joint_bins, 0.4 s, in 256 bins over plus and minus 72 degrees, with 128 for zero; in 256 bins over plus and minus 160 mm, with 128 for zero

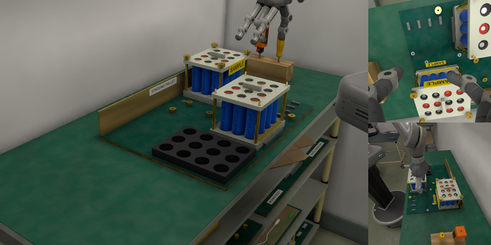R joints -16 39 -35 92 8 69 -149, 643 -80 249, -1 3 -100, -22 98 3, 76, tips 0 -59 176, 30 125 157, 0 40 171, -30 125 157. Torso joints 838. Base. Camera -393 843 623, 77 -45 -45, -50 -87 2

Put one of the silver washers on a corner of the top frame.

139 146 130 113 135 126 127 74 128 138 120 128 128 128 128 116 125 128 128 128 128 128 128 128
